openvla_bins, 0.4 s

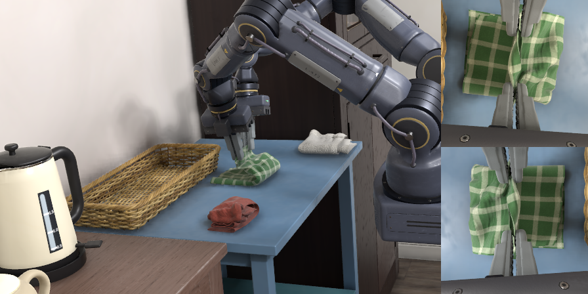R 70 -4 1836, 6 100 -1, -92 6 39, 4. L 41 17 1768, 26 84 48, 91 -4 -42, 3. Base. Camera 1337, -10 -96 -26

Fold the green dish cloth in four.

109 156 145 127 129 125 13 109 156 145 126 129 126 13 128 128 128
